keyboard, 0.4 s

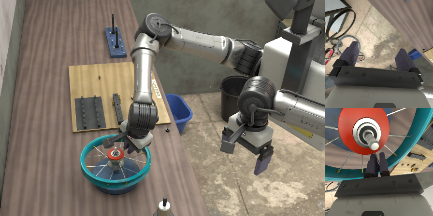R -59 895 997, -20 93 30, -69 -35 63, 8. L 230 690 748, 0 100 0, -64 0 77, 94. Base. Camera 1830, 3 60 80, 100 -5 0

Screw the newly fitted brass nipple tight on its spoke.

R> s1 i8 e3 j10 x8
